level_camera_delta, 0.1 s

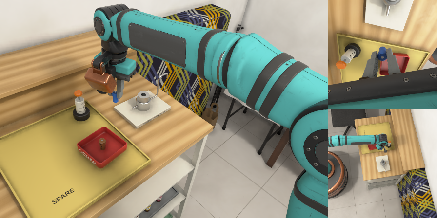R -102 497 636, -1 100 -1, 94 1 -35, 20. Camera 1438, 6 65 75, 100 -10 0

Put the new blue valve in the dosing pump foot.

R547496548501486499481
